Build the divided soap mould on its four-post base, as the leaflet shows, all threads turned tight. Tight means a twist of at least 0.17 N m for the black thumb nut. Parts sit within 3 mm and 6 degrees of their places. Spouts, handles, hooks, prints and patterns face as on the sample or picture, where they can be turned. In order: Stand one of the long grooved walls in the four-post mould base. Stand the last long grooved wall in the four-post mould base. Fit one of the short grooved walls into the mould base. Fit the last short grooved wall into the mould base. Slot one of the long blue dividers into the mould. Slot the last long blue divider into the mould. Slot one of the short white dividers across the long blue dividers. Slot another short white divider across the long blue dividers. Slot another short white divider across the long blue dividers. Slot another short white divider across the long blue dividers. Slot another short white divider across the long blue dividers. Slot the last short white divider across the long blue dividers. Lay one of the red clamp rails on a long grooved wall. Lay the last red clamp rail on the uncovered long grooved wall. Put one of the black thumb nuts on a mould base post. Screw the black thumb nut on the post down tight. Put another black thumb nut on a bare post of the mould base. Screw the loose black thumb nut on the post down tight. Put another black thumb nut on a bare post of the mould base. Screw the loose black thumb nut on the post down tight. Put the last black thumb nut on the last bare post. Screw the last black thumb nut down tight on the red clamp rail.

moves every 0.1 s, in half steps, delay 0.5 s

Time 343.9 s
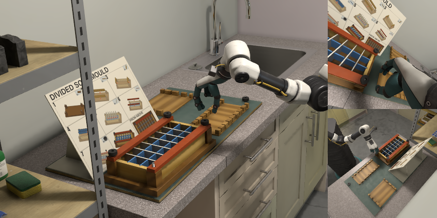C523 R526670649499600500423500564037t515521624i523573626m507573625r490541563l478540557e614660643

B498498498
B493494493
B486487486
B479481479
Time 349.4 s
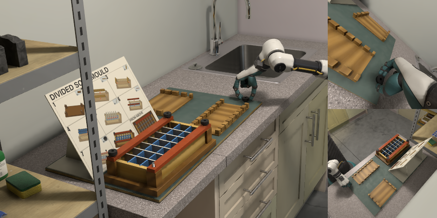C523 R568696733500600500414500551028t515525624i523567626m507568625r490540566l478539560e668667721

Rt501516497i499492498m499497498r500500497l501500497
Rt501516496
R501494497t501514497m500496498r500500497l501501497
R502486499i499492498m500494498r500500497l501501497
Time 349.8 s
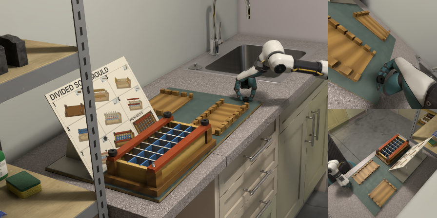C523 R568697733500600500414500551021t515526625i524562626m507563626r490540566l478539560e668668721

R499474498501498502500i499492497
R496462495501488502500r500500497l500500498
R491454491500476500500t503514496i498492497r500501497l500500498
R485448481500468500500l500500498
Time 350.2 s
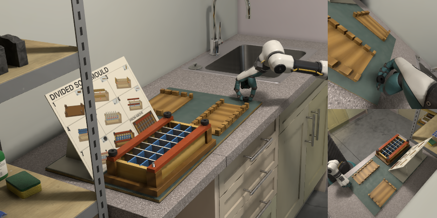C523 R568697733500600500414500551019t514528624i524561626m506563625r490540564l479539557e668668721

R477440469500466500500r500501497l500501498
R470436454500464500500
R464432444500464500500
R461434439500466500500r500501499l500501499
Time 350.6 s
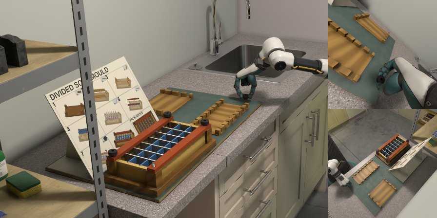C523 R568693733499600500412499548018t514528624i524560625m506563625r490540561l479540555e668667723

R458434436500466500500
R459438439500464500500
R465446448500466500500r500501499
R477462464500474500500
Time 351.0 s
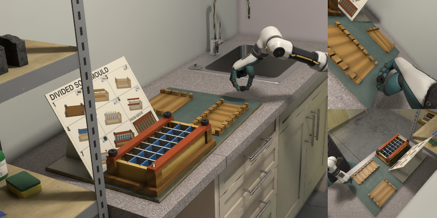C523 R564682728499600500404500526018t514528624i524560625m506562625r490541557l478541552e662663724

R487474477501480502500
R496486491
hold
hold
